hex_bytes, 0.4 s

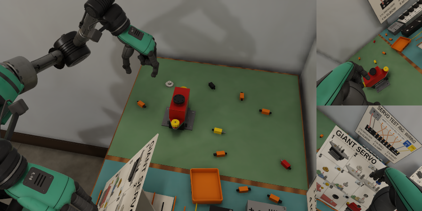R -179 593 300, 0 100 0, 98 0 -22, 96, tips 15 -12 123, 21 106 124, 4 106 125, -13 107 122, -28 104 102. L -53 636 740, 0 100 0, -98 -1 22, 38, tips 15 -9 124, 15 -80 125, 6 -43 75, -10 -41 66, -21 -39 60. Base. Camera 1645, -1 72 69, 100 1 0

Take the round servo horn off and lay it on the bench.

8008008008008008000008008008008008008008008008008008008008008008007D66D7879800800800AD67FF7E88007F58418007F38008017F3801801800800800800800800
